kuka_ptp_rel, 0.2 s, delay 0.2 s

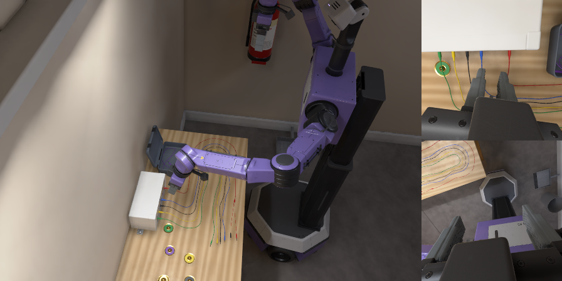R joints 149 2 83 62 88 146 -171, 356 43 523, 0 0 -100, 0 -100 0, 94. L joints 116 71 51 83 -65 -73 26, 565 508 102, 27 4 -96, -6 -100 -6, 22. Torso joints 774. Base. Camera 290 1276 1333, 12 -64 -76, -97 -24 5

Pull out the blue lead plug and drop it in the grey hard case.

R: PTP_REL {A1 0.02, A2 -0.10, A3 0.00, A4 -0.08, A5 0.00, A6 0.03, A7 -0.01}
L: PTP_REL {A1 0.00, A2 -0.16, A3 -0.07, A4 -0.18, A5 -0.04, A6 0.04, A7 0.31}
